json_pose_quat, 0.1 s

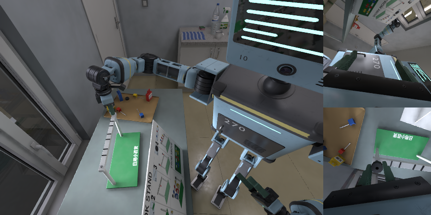R 414 -560 241, 0 -1 -100, 37 93 -1, 31. L 234 85 135, -12 -95 28, 42 21 89, 110. Base. Camera 614 -8 773, -51 -49 -71, -67 74 -3
{"right": {"position": [0.414, -0.560, 0.241], "rotation": [0.001, 0.190, 0.982, -0.003], "gripper": 0.031}, "left": {"position": [0.234, 0.085, 0.135], "rotation": [0.773, 0.594, 0.080, -0.208], "gripper": 0.110}, "base": [0.000, 0.000, 0.000]}

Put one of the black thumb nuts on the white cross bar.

{"right": {"position": [0.413, -0.560, 0.237], "rotation": [0.000, 0.191, 0.982, -0.003], "gripper": 0.000}}
